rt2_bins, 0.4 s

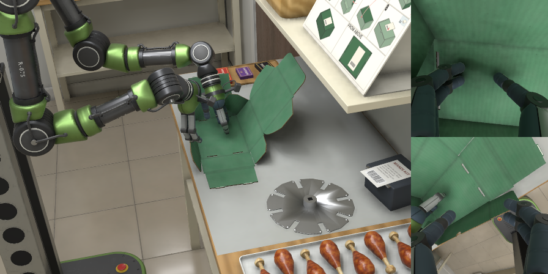R 472 -117 124, 25 18 -95, -54 -79 -29, 74, tips 0 -46 145, 12 45 147, -12 45 146. L 569 40 22, 21 4 -98, -5 -100 -5, 44, tips 0 30 145, 12 -30 147, -12 -30 147. Base. Camera 289 -1529 996, 11 84 -54, 98 -18 -7

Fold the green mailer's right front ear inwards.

0 103 122 108 147 130 88 106 128 128 128 128 128 128 128 128 128 127 128 121 128 128 128 163 128 128 128 128 128 128 128 128 128 128 128 128
